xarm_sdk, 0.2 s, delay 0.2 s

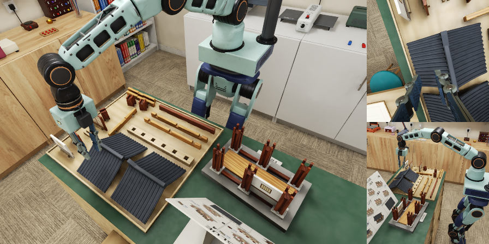R 717 -110 136, 8 0 -100, -100 0 -8, 30. Base. Camera 877 403 691, -54 -43 -72, -58 81 -6
arm.set_servo_cartesian([716.7, -110.4, 136.1, -175.1, 0.2, -89.8])
arm.set_gripper_position(185)
base.move(0.0, 0.0, 0.0)

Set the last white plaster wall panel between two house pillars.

arm.set_servo_cartesian([716.6, -110.7, 136.2, -175.1, 0.3, -89.8])
base.move(0.1, -53.1, 0.1)
